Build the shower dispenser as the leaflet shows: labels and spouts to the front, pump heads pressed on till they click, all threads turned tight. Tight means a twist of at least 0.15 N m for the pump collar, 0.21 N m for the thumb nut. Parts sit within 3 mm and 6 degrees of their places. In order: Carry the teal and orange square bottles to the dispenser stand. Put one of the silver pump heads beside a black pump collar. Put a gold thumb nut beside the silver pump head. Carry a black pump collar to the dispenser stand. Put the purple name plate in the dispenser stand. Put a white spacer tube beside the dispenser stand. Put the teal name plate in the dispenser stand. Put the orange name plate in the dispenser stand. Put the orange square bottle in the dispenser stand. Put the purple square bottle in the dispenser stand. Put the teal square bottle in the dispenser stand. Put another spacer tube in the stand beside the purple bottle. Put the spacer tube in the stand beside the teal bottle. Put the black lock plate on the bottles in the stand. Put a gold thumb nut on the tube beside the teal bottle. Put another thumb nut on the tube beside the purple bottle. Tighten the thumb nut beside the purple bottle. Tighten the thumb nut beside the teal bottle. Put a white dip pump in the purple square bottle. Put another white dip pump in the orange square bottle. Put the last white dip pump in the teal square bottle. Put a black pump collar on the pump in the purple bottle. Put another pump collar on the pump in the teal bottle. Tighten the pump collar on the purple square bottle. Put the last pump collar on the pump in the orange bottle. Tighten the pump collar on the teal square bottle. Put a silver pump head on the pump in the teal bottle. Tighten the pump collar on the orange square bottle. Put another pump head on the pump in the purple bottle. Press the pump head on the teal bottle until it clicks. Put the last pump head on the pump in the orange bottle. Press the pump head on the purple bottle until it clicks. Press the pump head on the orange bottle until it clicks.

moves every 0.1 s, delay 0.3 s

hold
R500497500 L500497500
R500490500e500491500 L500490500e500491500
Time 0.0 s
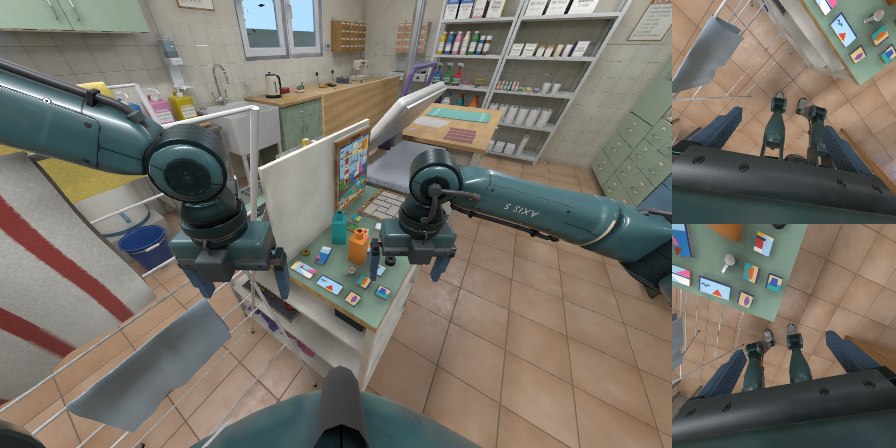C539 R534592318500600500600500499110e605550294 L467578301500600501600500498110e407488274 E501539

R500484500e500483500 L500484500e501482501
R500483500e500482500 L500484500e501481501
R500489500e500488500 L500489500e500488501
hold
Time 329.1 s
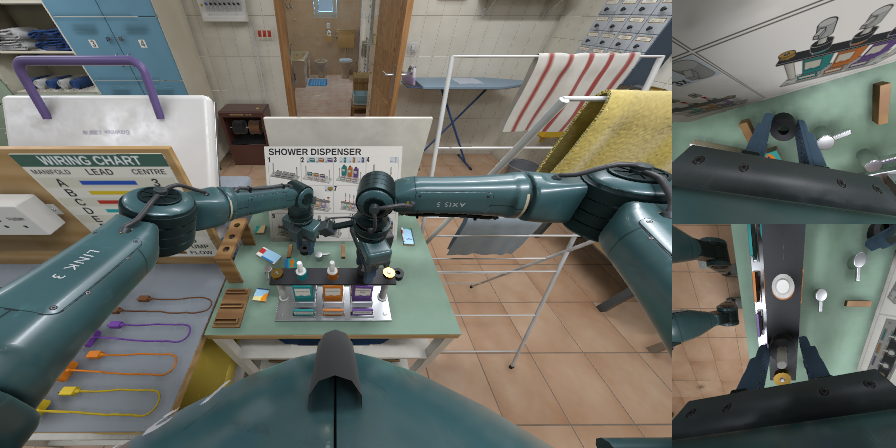C544 R517611323500600500475500597042e590545305 L478639366500600500587500450032e438557309 E500544

R525505515500484500500 L500476491500483500500
R527517517500483500500 L500475489500483500500
R527524517500482500500 L501476486500483500500
R525526517500482500500 L501477484500482500500
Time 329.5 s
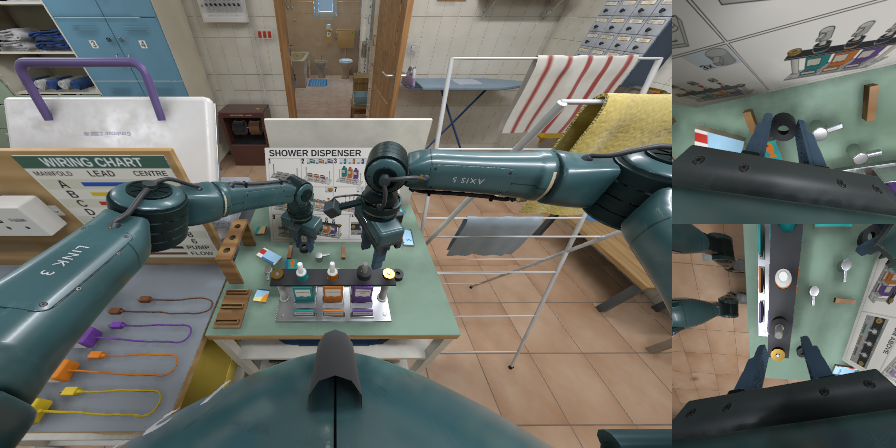C544 R522599326500600500466500594046e594539303 L478634364500600500592500460032e435553309 E500544

R524527516500482500500 L501479482500482500500
R524528515501482500500 L500479482499482500500e487481498
R523529514501482500500 L500479481499482500500
R521530513501482499500 L501480481500482500500
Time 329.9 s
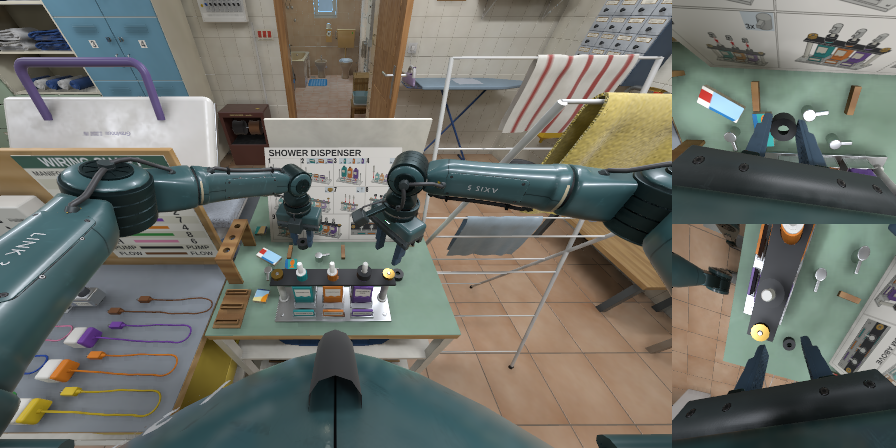C544 R533608333500600499442500582046e600543299 L478624358500600501599500485032e427545309 E500544

R517529510500483500500 L501481481500482500500
R512526508500484500500 L500481480500483500500
R507516505501477500500e499504500 L501481479500483500500
R502505501501468500500e499498501 L501481480499482500500
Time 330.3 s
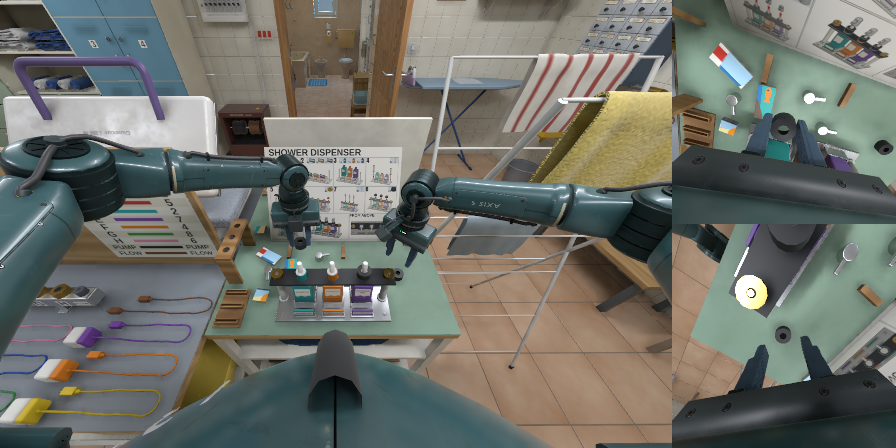C544 R543621339500600500422500563046e603549297 L478614350500600500599500512032e421537307 E500544

R500499501501465500500e500495501 L500482480499482500500
R500500500500466500500 L500482479500482500500
R499500500500479500500 L501482479500482500500
R499500500500493500500 L501482479500483500500e493485494
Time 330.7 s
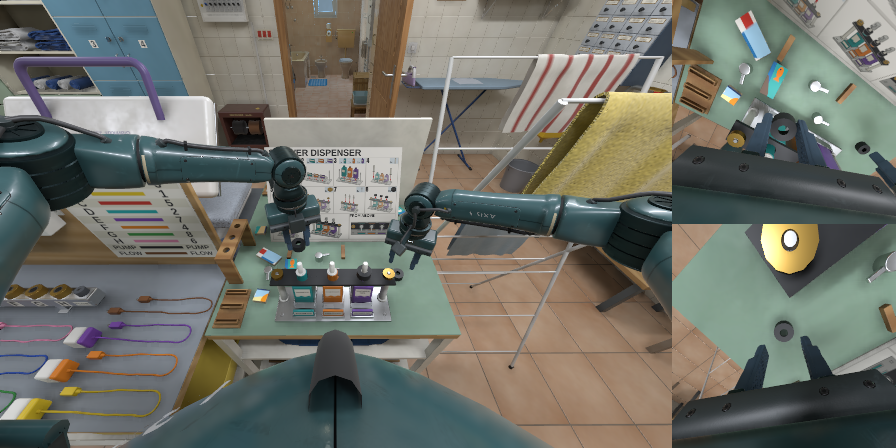C544 R546628342500600500405500531046e603551297 L479606341500600500593500538032e416531305 E500544

L501484480500484500500e494485494
L500486483499486500500
L500492491499492500500
R500499500
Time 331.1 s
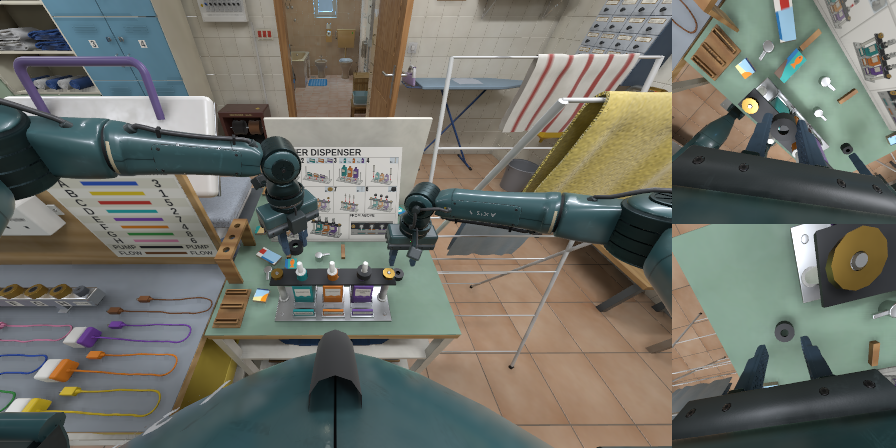C544 R546628342500600500400500500046e603550297 L479598332500600500579500561032e412525302 E500544

hold
L500500500500500500500
hold
R500503500 L501501499
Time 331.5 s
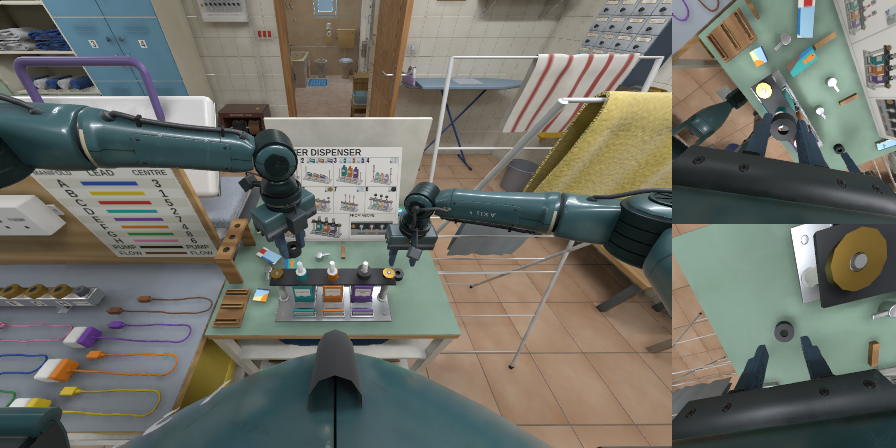C544 R546628342500600500400500500046e603550297 L479594327500600500571500571032e411522301 E500544

R500517498 L506506493
R499531497 L510511488
R500533497 L507511491
R500526499 L502510497
R500514500 L500512500
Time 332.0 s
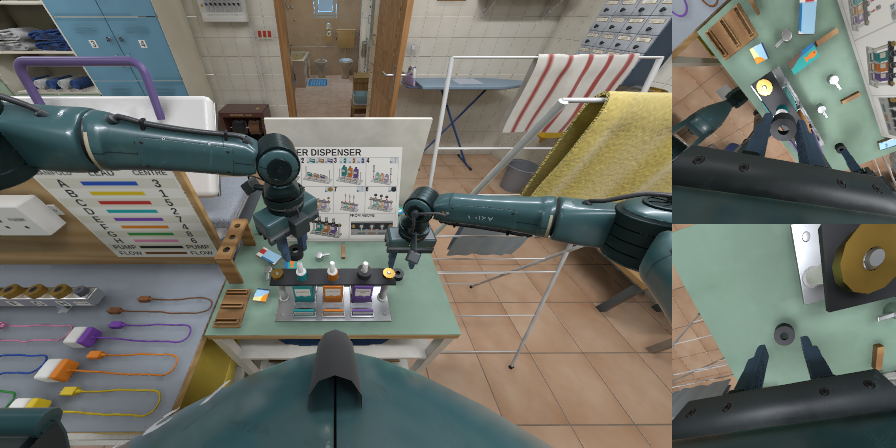C544 R546633341500600500400500500046e603551297 L481596325500600500570500571032e411523301 E500544

R500504500500500500478 L500514500
L500512500
L500511500
L500514500
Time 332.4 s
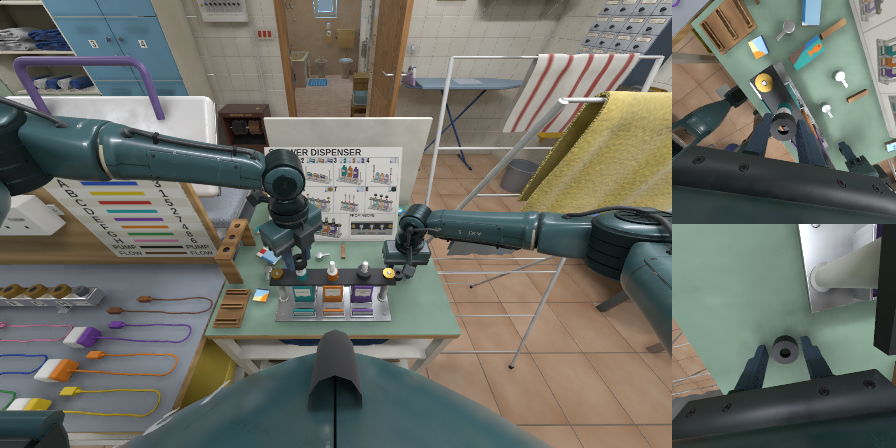C544 R546642341500600500400500500046e600557297 L482601324500600500571500571032e413525302 E500544

L501518500
L501513500
hold
hold
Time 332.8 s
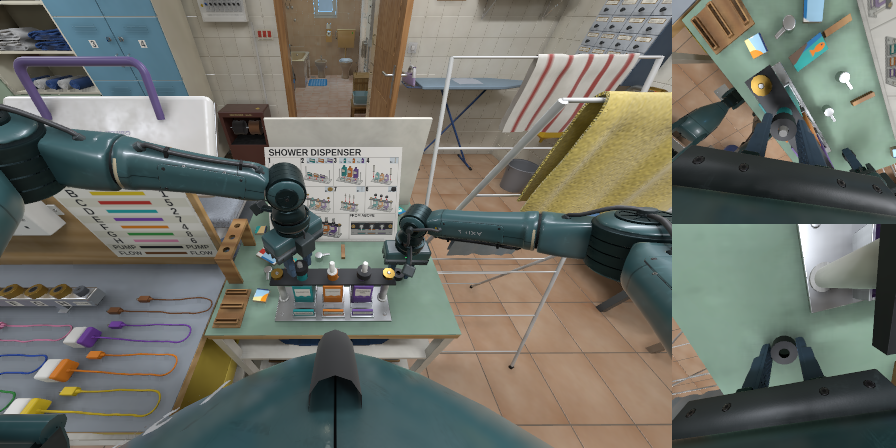C544 R546642341500600500400500500033e600557297 L482607324500600500570500571032e413528303 E500544

hold
L500502500500522500500e500499500
L500502500500543500500
L500502500500551500500
